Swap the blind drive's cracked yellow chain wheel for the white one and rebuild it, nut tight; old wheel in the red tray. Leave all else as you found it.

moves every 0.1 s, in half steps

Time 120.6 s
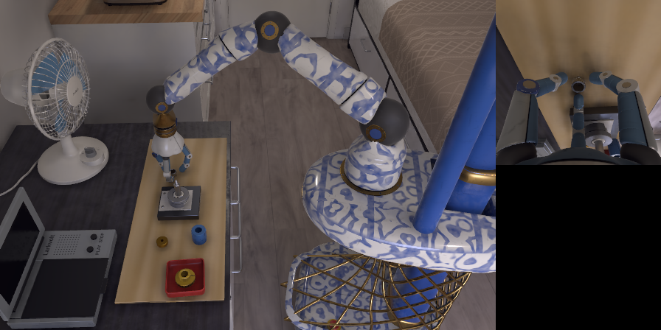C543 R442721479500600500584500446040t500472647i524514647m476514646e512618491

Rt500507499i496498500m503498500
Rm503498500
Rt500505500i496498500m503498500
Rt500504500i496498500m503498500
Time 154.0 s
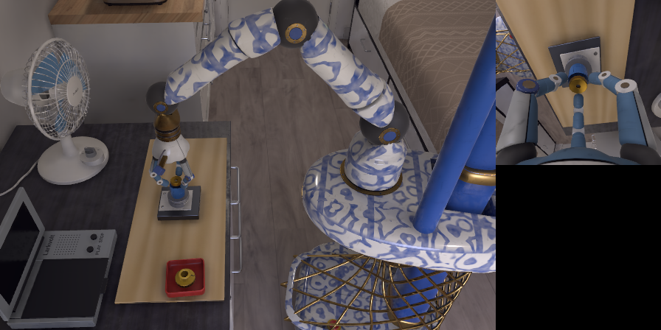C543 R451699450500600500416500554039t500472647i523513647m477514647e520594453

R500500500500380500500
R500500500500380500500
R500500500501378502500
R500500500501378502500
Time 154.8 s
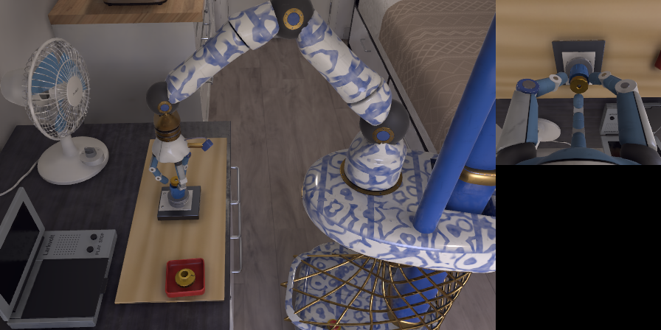C543 R451700450500600500461500408039t500472647i523513647m477514647e519596466

R500500500500380500500
R500500500501378502500
R500500500501378502500
R501500502503388501500
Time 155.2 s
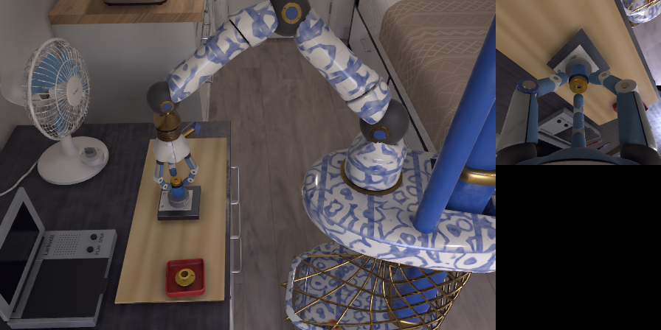C543 R451700450500600500546500411039t500472647i523513647m477514647e519598474

R501500502502424499500
R500500500500464500500
hold
hold
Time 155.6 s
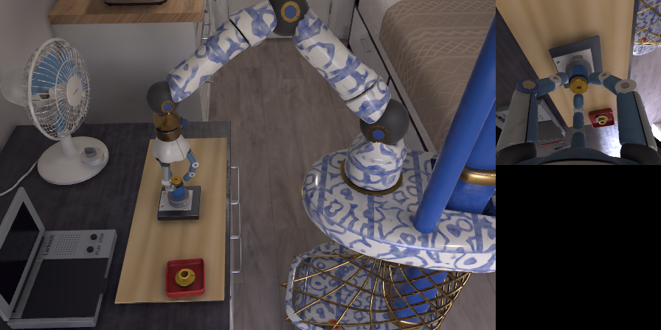C543 R451700450500600500574500433039t500472647i523513647m477514647e518600476

hold
Rt500506500i495497500m505497500
hold
Rt500506500i495497500m505497500
Rt500506500i495497500m505497500
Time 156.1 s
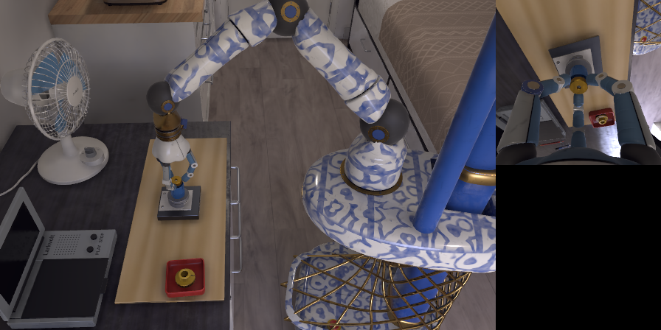C543 R451700450500600500574500432028t500478647i519511647m480512647e518600476

Rt500506500i495497500m501499500
Rt500502499i498499499m504498498
Rt500505497i494496496m508495496
Rt500507496i491495495m511494495
R502500499500514500500i492495496m510494496
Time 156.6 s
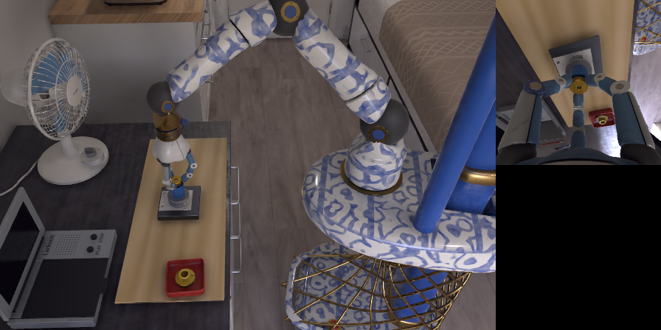C543 R451700450500600500574500432024t500480647i517510647m482511647e518600476

R502498499500540500500
R502498499499572498500m509495496
R500500500499600498500i490496496m510494495
R500500500500616500500i491497496m509494496
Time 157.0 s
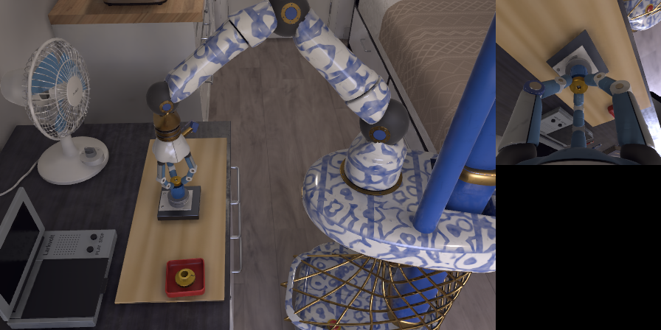C543 R451700450500600500535500406024t500480647i518509647m483511647e519598472

R500498500500622500500t500508496i489496495m509493495
R500498500500624500500i488495495m510493495
R500498500498624501500t500509496i488495494m511492494
R500498500500624500500
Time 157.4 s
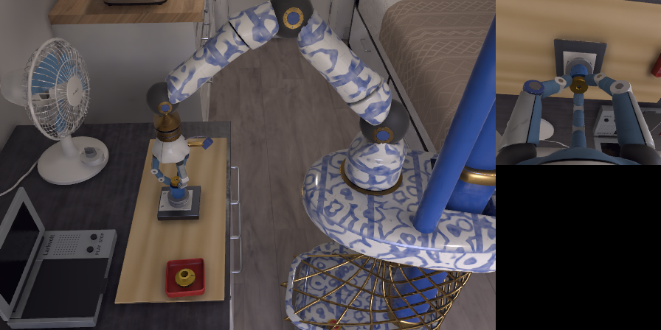C543 R451700450500600500450500413024t500481646i518509647m483510647e519596465

R500500500500624500500
R500500500500624500500
R500498500498624501500
R498498501498622501500
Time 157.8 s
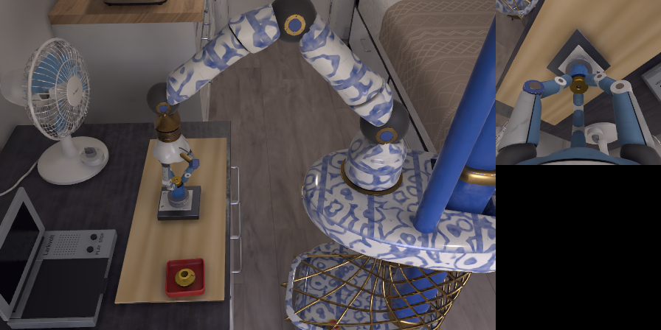C543 R451700450500600500401500485024t500480646i518509646m483510646e520594458

R499500503500624500500
R501500502500624500500
R501500502500624500500
R501500502498622501500m510494495
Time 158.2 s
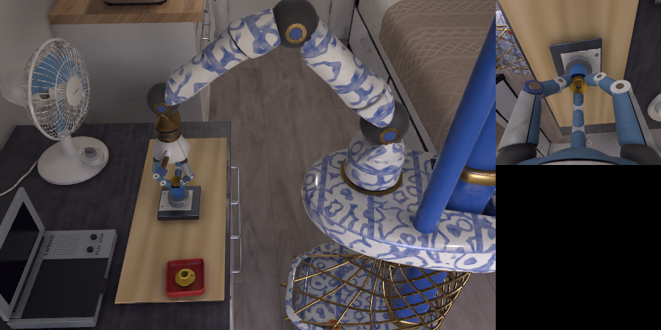C543 R451700450500600500426500567024t500480646i518509646m483510646e520594451

R499500503498624501500
R501500502500624500500e500502477
R501500502499624498500
R501500502500598500500
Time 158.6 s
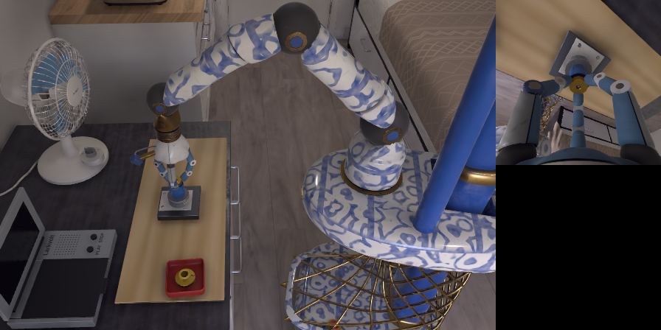C543 R451700450500600500505500600024t500480646i518509646m483510646e520594446

R501500502500554500500
R501500502500518500500
R501500502500504500500t500509497i489497496m509495496
Ri488496495m510494495
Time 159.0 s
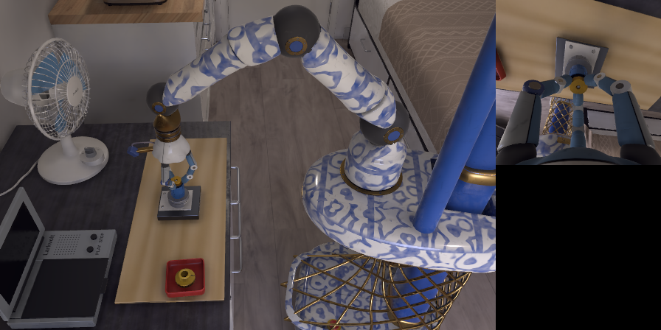C543 R451700450500600500530500595024t500480646i517509646m483510646e520595444

Rt500510496
hold
Rt500505498i494498498m505497498
Rt500499500i500500501m501500500
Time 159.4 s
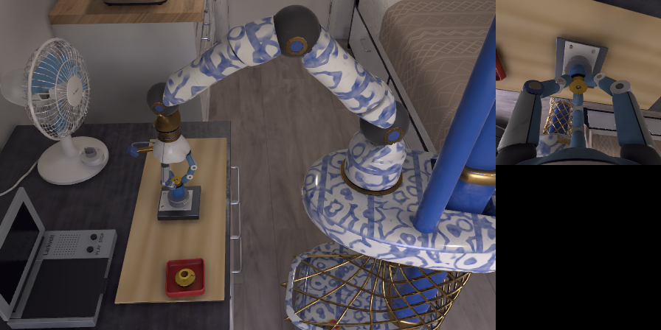C543 R451700450500600500530500595025t500480647i518509646m482510647e520595444

R501498502500494500500i501500500m499501500
R501500502500490500500t500499500i501501500m499501500
R500500500502482499500t500499499i502501499m499501499
R500500500502472499500t500498500i503502500m498502500
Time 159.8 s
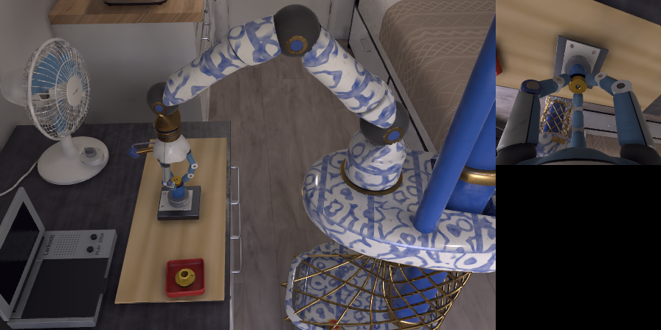C543 R451700450500600500521500598029t500477647i519510646m480511646e520595445

R500500500500470500500t500495500i504503500m496503500
R500500500500480500500t500496500
Ri502502500
hold
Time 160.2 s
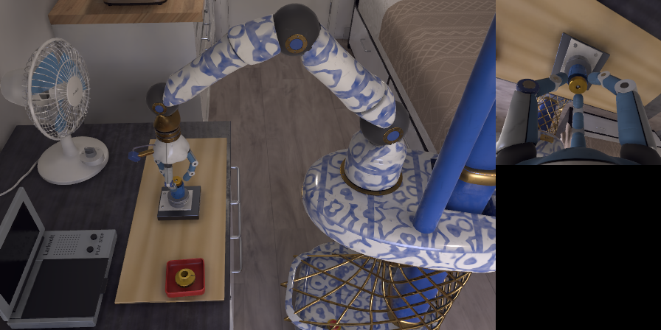C543 R451700450500600500509500600038t500473647i523513647m477513647e520594445

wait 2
Rt500505500i496498500m505498500
hold
Rt500505500i495498500m505497500
Rt500505500i495497500m504497500
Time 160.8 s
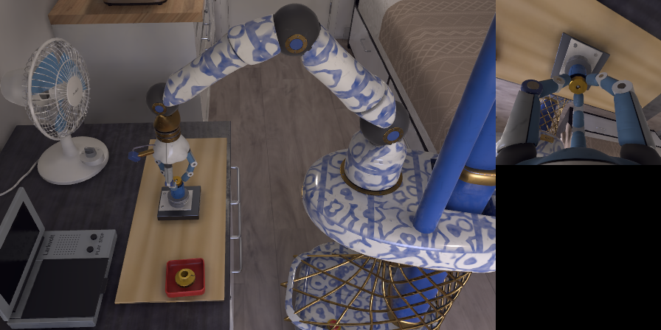C543 R451700450500600500509500600028t500478647i519511647m481511647e520595445

Rt500505500i496497500m505497500
Rt500500499i498499500m500500499
Rt500503498i496497497m505497497
Rt500507497i491495495m509494495
Rt500509497i491495495m511493495
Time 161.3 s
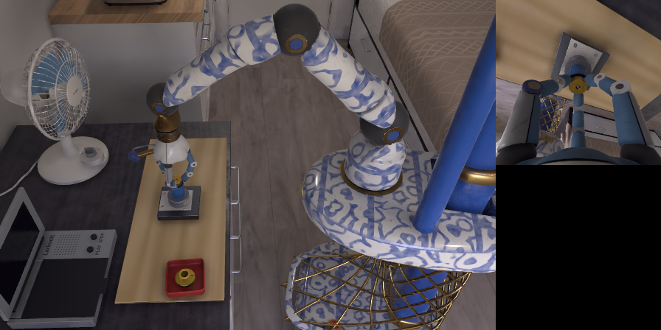C543 R451700450500600500509500600024t500480646i517510646m482511646e520595445

Rt500507498i493496497m508495497
R500498500498514501500
R500498500498540501500
R500500500499568498500m508494496
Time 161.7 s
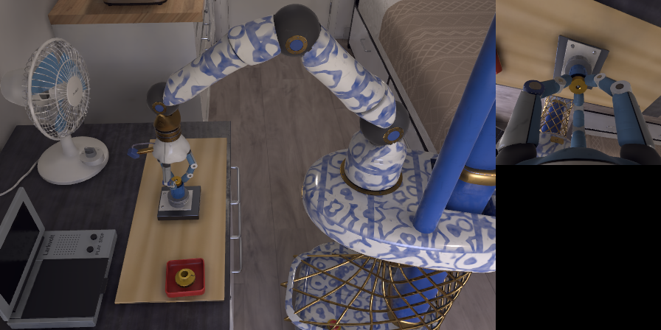C543 R451700450500600500527500596024t500480647i517510646m483511647e520595445

R500500500499590498500
R500500500500600500500
R500500500500604500500t500507497i491496496m508493496
R500500500500584500500i490496496m508492496
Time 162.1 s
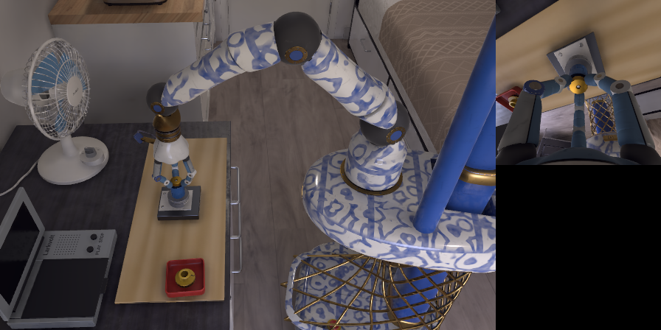C543 R451700450500600500583500556024t500480647i518509646m483512646e520596439

R498500501500548500500
R501500502500518500500t500508496i488497495m508491495
R501500502i486497494m509492495
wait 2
Rt500504499i493499498m505496498
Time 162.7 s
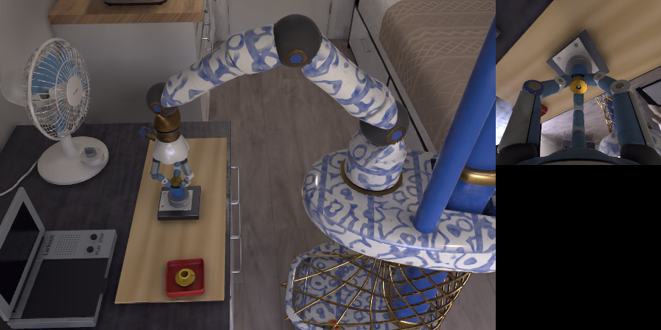C543 R451700450500600500590500544024t500480646i518508646m483510646e520596438

R501498502500498500500t500501500i500500501m501500500
R501498502500490500500t500499500i501501500m499501500
R500500500500480500500t500499500i501501500m499501500
R500502500500458500500t500498499i502501499m498501499
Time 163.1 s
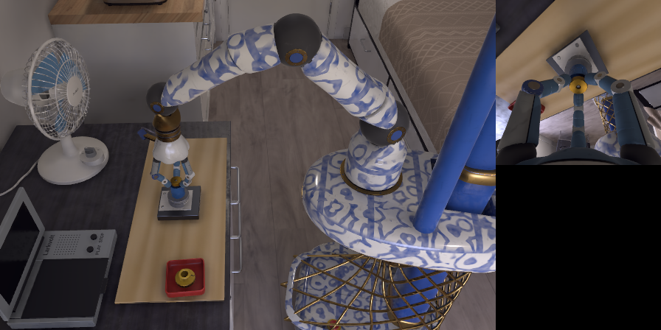C543 R451700450500600499586500550028t500478647i520509647m481511647e520596438

R500504500500434500500t500498499i502501499
R500504500501410502500t500492500i507505500m492504500
R499506503501392502500t500492500i507506500m492504500
R501506502500384500500
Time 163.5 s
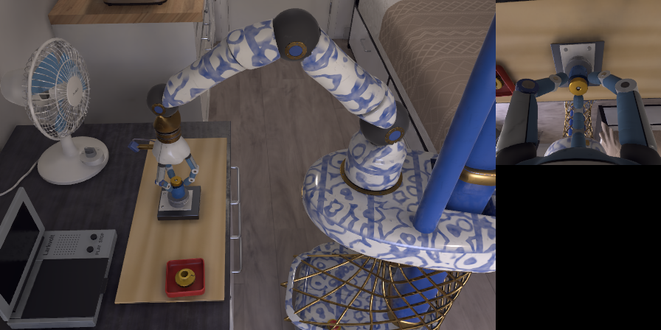C543 R451701450500600500542500591041t500471646i525513646m476514646e520595443

R500506500500382500500
R500504500501382502500
R500504500501382502500
R500506500500382500500
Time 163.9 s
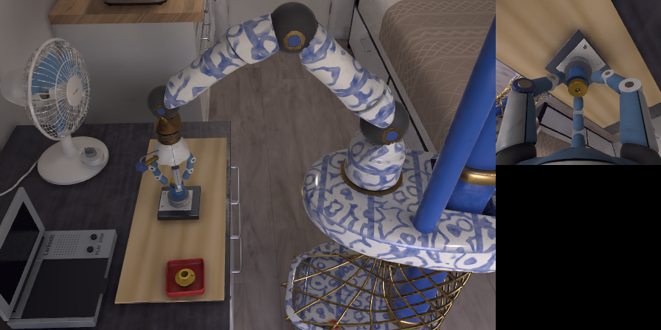C543 R451702450500600500460500591047t500469646i528515646m473516646e519595449

R500506500500382500500
R501506502500384500500
R501506502500384500500
R500506500500382500500
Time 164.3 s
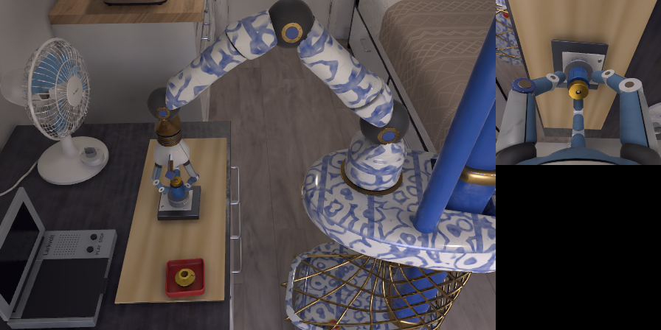C543 R451704450500600500405500531047t500469646i528515646m473516646e518596456

R500506500501382502500
R500506500501382502500
R500506500500382500500
R498506501502382499500
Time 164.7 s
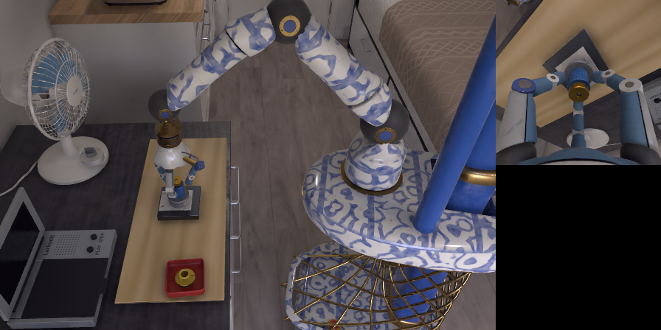C543 R451705450500600500414500448047t500469646i528515646m473516646e517597462

R500504500501384502500
R500504500501384502500
R501502502500382500500
R501500502502382499500e498516539
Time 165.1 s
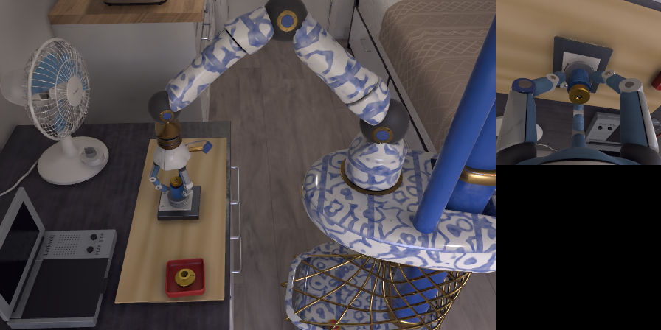C543 R450706450500600500482500402047t500469646i528515646m473516646e517599469

R500498500500390500500
R500498500501426502500
R500500500500466500500
R502500499500490500500
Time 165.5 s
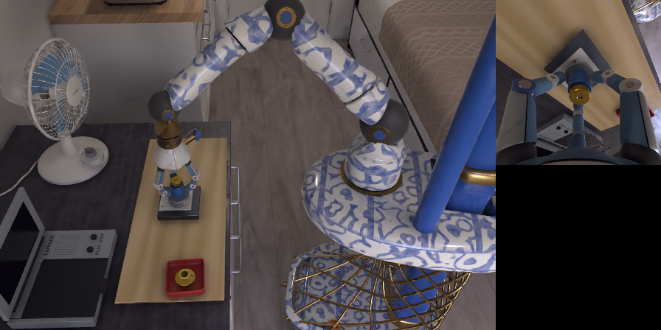C543 R450706450500600500537500407047t500469646i528515646m473516646e516602474

hold
hold
R500500500
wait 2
Rt500502500i498499500m502499500
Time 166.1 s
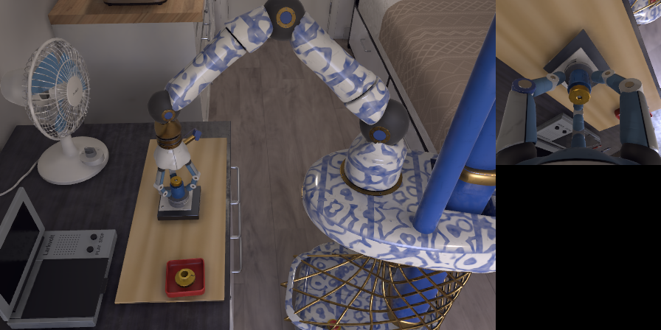C543 R451706450500600500537500407047t500469646i528515646m473516646e516601474

Rt500507500i493496500m507496500
Rt500501500i498499500m502499500
Rt500508497i489494496m511494496
R501500502t500503500i497499500m503499500
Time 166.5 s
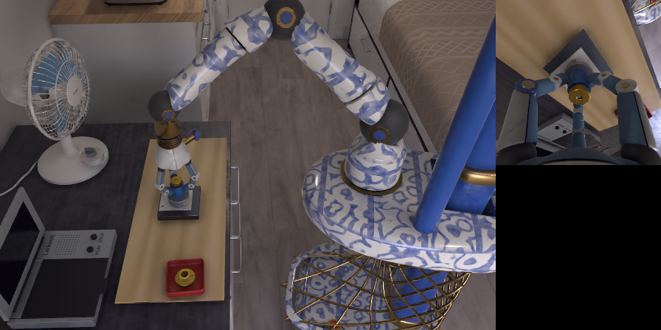C543 R451706450500600500537500407033t500476645i522512645m479512645e516601474

Ri500501501m502499501
Rt500501502i502502501m497502501
Rt500501500i496498499m503498499
Rt500510496i485491493m515491493
Rt500518491i475485486m525485486
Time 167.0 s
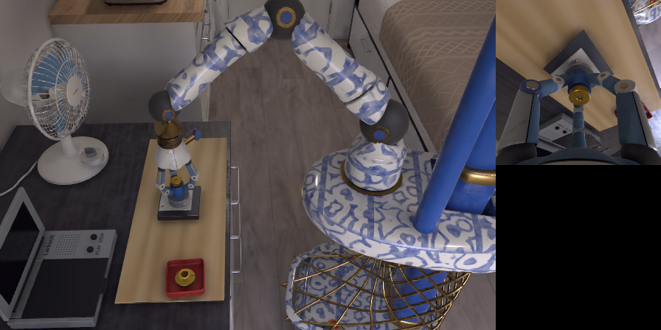C543 R451706450500600500537500407030t500479646i521512646m479512646e516601475

Rt500520490i473485484m527484484
R500498500
Rt500518491
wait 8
Ri473488485
hold
hold
R500500500500518500500
R500504500500536500500
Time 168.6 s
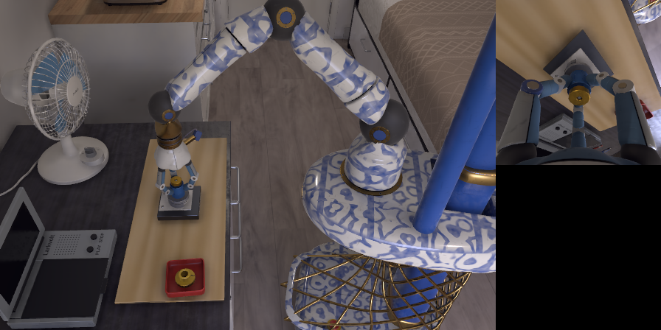C543 R451706450500600500533500406028t500480645i520510646m480512646e516601474

R500504500500542500500
R500504500500536500500
R500504500500524500500
R500502500500512500500
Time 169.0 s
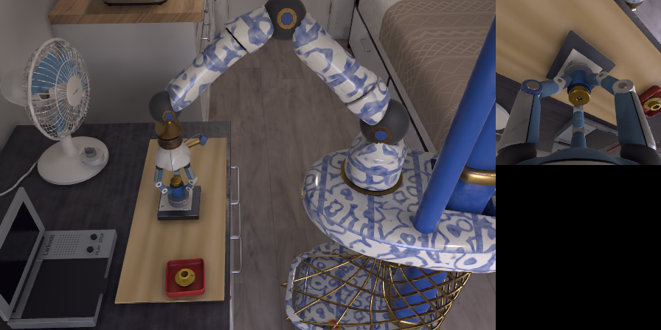C543 R451706450500600500509500400028t500480645i520510645m480512646e517600472

hold
R500504500500502500500
hold
hold
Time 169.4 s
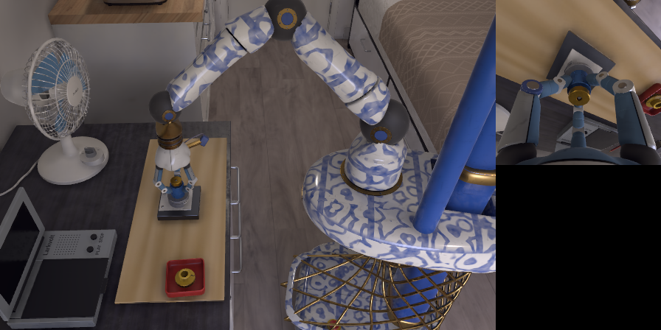C543 R451706450500600500507500400028t500480645i520510645m480512646e517600472

R498504501499520498500
R500504500499542498500i472489485m526485484
R500504500500566500500
R500504500500584500500
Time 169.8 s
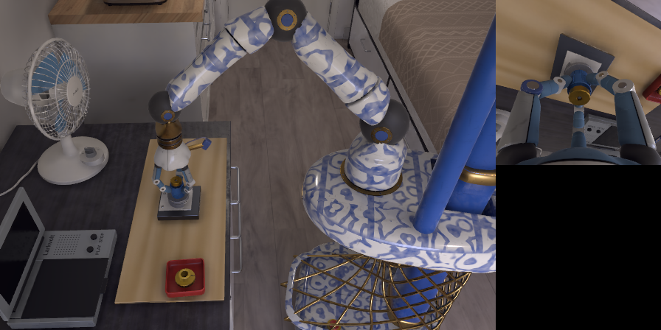C543 R451706450500600500481500402028t500480645i520510646m481512645e517599469

R498504501500596500500i471491484m525483484
R498504501499594498500
R498504501500572500500
R498504501500548500500i469494483m523481484
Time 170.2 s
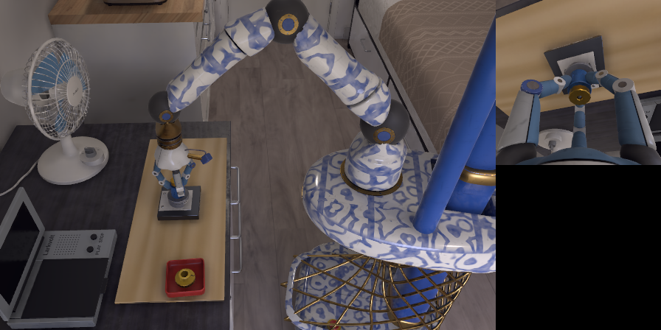C543 R451706450500600500428500430028t500480645i522507646m483514645e517598464

R498504501500528500500
R498504501500510500500i467496483m521479484
R500504500500480500500
R500504500500454500500i466497483m521478484
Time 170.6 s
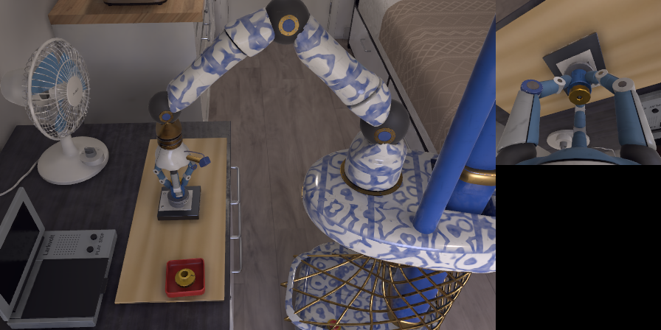C543 R451706450500600500425500434028t500480645i522508645m483513645e517598464

R502504499500442500500
R500504500500438500500
R498504501500436500500i472492484m526483483
R496504501501440502500i475490485m528486483
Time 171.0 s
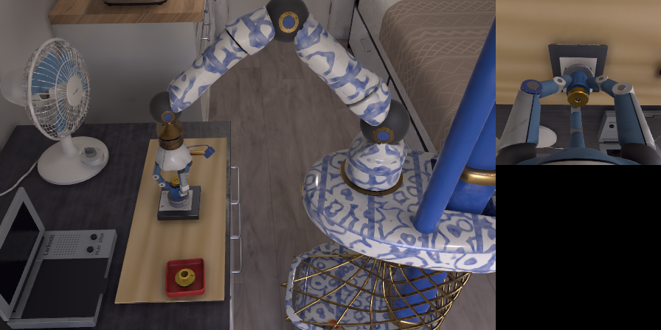C543 R452706450500600500459500409028t500480645i514514645m475507645e517599467

R494502502501458502500i479488487m531489484
R493502503500478500500i482486488m533491484
Ri482485487m533492483
R492502501
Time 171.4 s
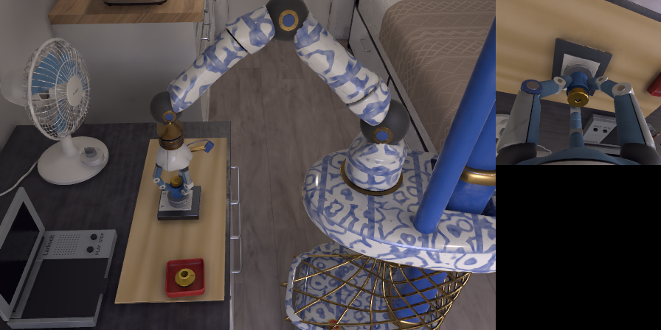C543 R452706450500600500478500403028t500480645i514514645m476508646e517599469

R494504500500498500500
Ri478486486m532489483
hold
Rm531490484
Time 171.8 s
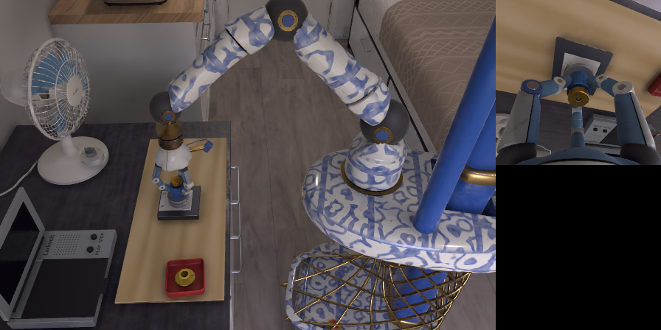C543 R451706450500600500478500402028t500480645i517513645m478509645e517599469

R496504501500502500500
R496504501500518500500
R496504501500540500500
R496504501500568500500t499517491i477486485m531489483
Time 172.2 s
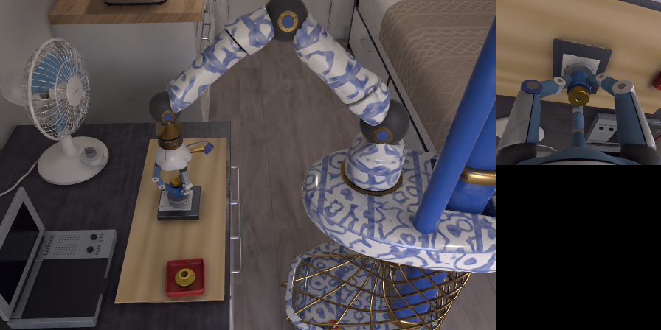C543 R451706450500600500465500406028t500480645i519511645m479512645e517599468

R496504501500588500500
R498504501498600501500i472490485m527486484
R498504501498598501500t499517492i470492484m524483484
R500504500499576498500i468494484m523482484
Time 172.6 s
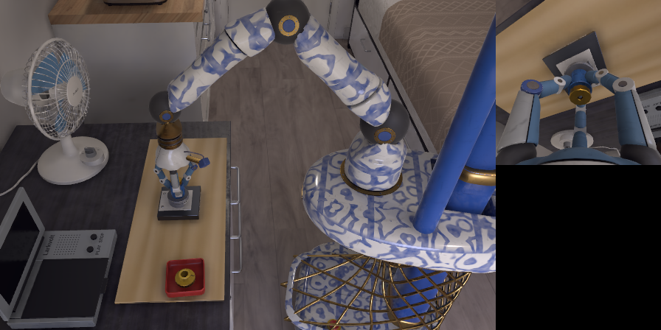C543 R451706450500600500415500447028t500480645i523507645m484515645e517598462

R498504501500550500500
R498504501500528500500i468495484m523481484
R498504501500510500500
R497504499500484500500i467496484m522480484
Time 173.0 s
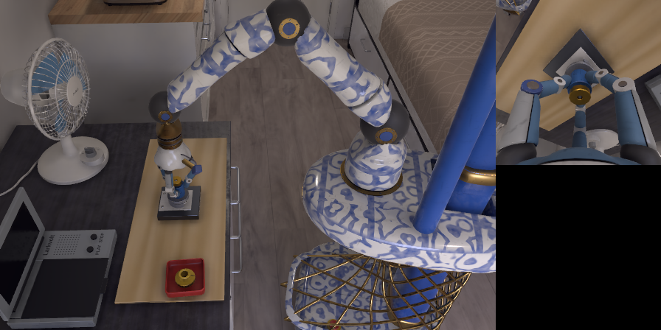C543 R451706450500600500405500468028t500480645i523507645m484514645e517597460

R499504498500462500500
R499504498501450502500
R499504498501448502500
R498504501500448500500
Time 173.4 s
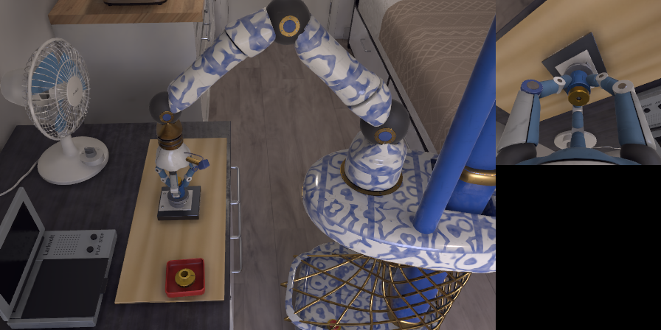C543 R451706450500600500420500441028t500480645i517512645m478509645e517597463

R499504503502450499500i474491485m528486484
R497504503500464500500t500518491m530489484
R495504504500482500500i477488486
R495504504500492500500
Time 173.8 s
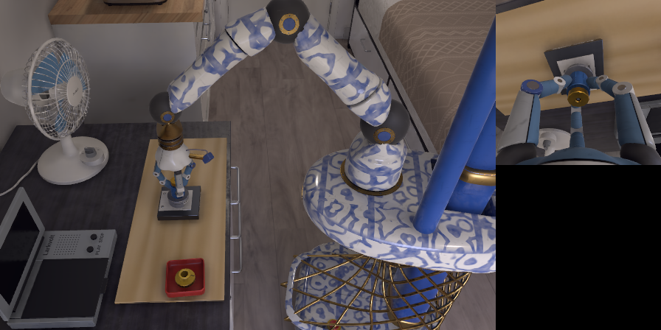C543 R451706450500600500437500423028t500480645i515513645m477508645e517598464

Rm531490483
hold
Ri478487486m532490483
hold
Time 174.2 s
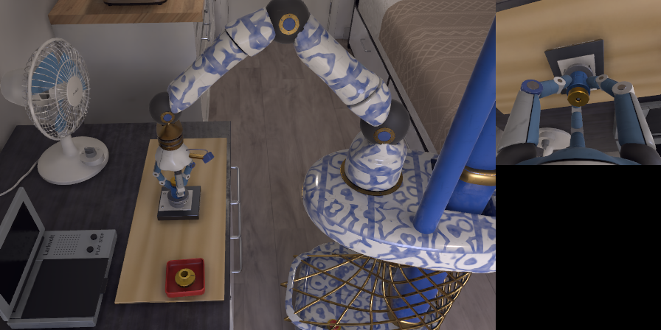C543 R451706450500600500438500422028t500480645i516513645m477509646e517598465

hold
hold
R495504504500518500500t499517491i477487486m531490483
R495504504500542500500
